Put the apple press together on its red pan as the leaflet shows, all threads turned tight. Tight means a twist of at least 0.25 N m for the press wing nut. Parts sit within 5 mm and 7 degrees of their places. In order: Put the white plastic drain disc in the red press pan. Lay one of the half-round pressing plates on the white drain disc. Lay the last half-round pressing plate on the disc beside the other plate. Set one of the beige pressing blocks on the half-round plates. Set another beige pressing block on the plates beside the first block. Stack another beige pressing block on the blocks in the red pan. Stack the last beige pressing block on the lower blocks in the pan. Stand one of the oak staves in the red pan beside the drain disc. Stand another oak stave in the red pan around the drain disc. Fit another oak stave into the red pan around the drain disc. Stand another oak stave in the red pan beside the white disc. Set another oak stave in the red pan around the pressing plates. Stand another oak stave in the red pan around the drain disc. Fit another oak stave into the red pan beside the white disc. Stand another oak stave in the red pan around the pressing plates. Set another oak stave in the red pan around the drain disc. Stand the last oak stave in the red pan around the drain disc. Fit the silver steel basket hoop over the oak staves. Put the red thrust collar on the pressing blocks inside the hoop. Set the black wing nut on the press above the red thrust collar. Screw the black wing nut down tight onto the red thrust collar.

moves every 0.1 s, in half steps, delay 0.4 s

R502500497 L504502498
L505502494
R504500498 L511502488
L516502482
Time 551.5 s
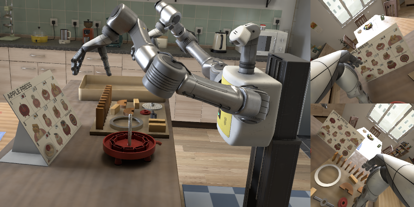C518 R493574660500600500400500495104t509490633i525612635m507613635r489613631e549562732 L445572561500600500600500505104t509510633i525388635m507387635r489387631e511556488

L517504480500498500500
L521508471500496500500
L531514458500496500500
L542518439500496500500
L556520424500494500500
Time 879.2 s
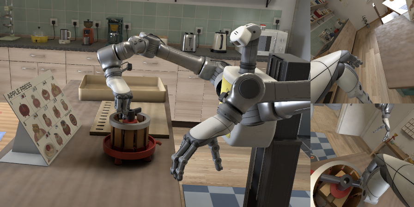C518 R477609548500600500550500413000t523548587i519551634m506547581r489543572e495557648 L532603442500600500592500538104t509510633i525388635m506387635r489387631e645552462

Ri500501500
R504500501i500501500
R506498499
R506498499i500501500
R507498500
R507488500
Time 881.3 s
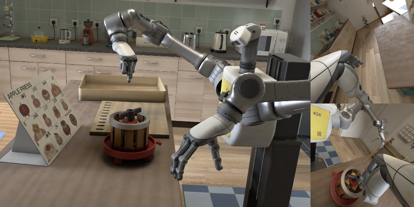C518 R477581582500600499550499413000t522548587i519551634m506547581r489543572e504546676 L532603443500600500592500538104t509510633i525388635m506387635r489387631e645552462

hold
hold
hold
hold
hold
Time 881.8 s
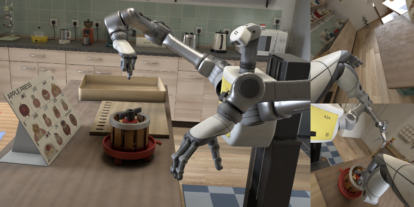C518 R476581590500600499550499413000t522548587i519551634m506547581r489543572e506547682 L532603443500600500592500538104t509510633i525388635m506387635r489387631e645552462

R504500498
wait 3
Rt500500502i499504501
Rt498499516i499517504m500501511r500499505
Rt494483540i500536505m499512534r499501525
Rt488454543i503551501m499544549r498529553
Rt489448527i505544498m500557540r498558552
Rt493463506i503526496m501544517r500558529
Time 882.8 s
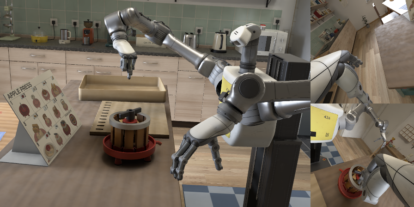C518 R476581590500600500550500413000t522548588i519552635m506546581r489543572e506547682 L532603443500600500592500538104t509510633i525388635m506387635r489387631e645552462

Rt497483498i504513497m501523501r501535505
Rm501512499r501517498
Rr501511499
hold
hold
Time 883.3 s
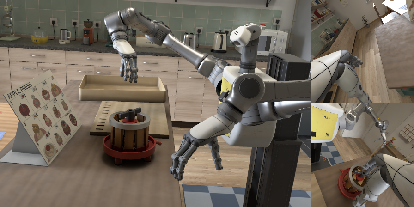C518 R476581590500600500550500413095t509494634i522609636m506603636r488600633e506547682 L532603443500600500592500538104t509510633i525388635m506387635r489387631e645552462

hold
hold
hold
hold
hold
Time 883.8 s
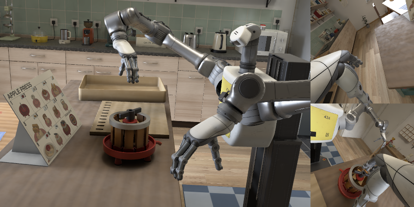C518 R476581590500600500550500413104t509490633i525611635m507613635r489614632e506547682 L532603443500600500592500538104t509510633i525388635m506387635r489387631e645552462

hold
hold
hold
hold
hold
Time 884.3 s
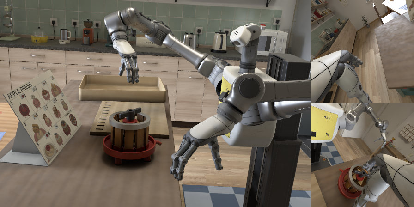C518 R476581590500600500550500413104t509490633i525611635m507613635r489614632e506547682 L532603443500600500592500538104t509510633i525388635m506387635r489387631e645552462

done
